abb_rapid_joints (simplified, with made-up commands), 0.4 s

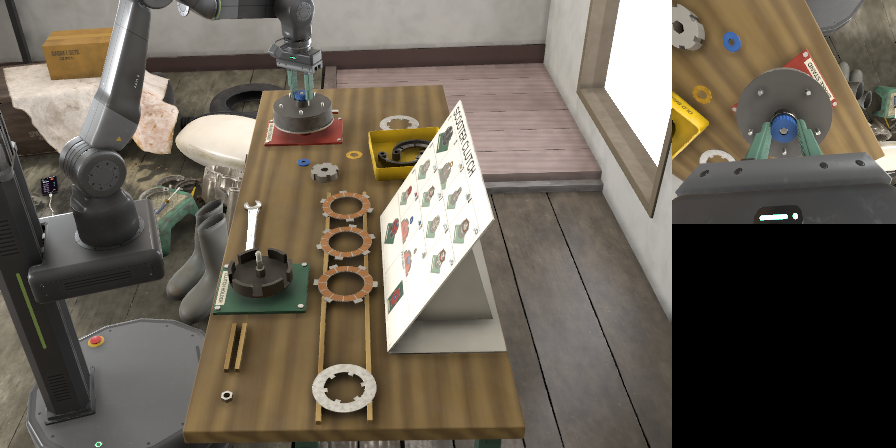R joints -24 37 66 0 77 162, 599 167 117, 0 0 -100, -67 74 0, 36. Torso joints 362. Base. Camera 230 -1572 929, 20 80 -57, 96 -28 -4
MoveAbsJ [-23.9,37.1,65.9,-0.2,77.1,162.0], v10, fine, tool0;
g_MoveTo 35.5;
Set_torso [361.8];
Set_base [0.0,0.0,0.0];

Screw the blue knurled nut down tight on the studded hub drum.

MoveAbsJ [-23.8,37.0,65.9,0.0,77.0,167.1], v10, fine, tool0;
g_MoveTo 64.2;
Set_base [0.0,-0.1,0.0];
